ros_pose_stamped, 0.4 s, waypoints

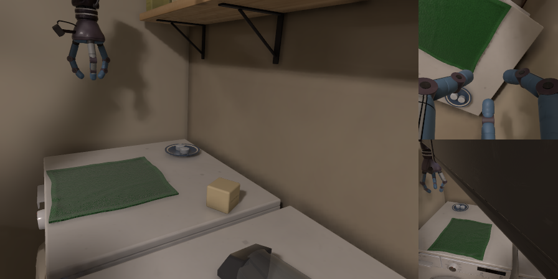R 656 -727 295, 0 0 -100, 100 -1 0, 46, tips 0 -31 146, 27 15 147, -27 15 146. Camera -232 -607 362, 81 -50 -30, -51 -86 4
pose: {position: {x: 0.6556, y: -0.7270, z: 0.2946}, orientation: {x: -0.712, y: -0.702, z: 0.000, w: 0.002}}
gripper: {position: 0.0455}
thumb: {thumb_x: 0.0000, thumb_y: -0.0307, thumb_z: 0.1463}
index: {index_x: 0.0267, index_y: 0.0155, index_z: 0.1465}
middle: {middle_x: -0.0266, middle_y: 0.0154, middle_z: 0.1464}

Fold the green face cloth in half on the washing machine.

pose: {position: {x: 0.6555, y: -0.7274, z: 0.1970}, orientation: {x: -0.712, y: -0.702, z: 0.000, w: 0.002}}
gripper: {position: 0.0454}
thumb: {thumb_x: 0.0000, thumb_y: -0.0309, thumb_z: 0.1463}
index: {index_x: 0.0269, index_y: 0.0151, index_z: 0.1467}
middle: {middle_x: -0.0268, middle_y: 0.0151, middle_z: 0.1467}
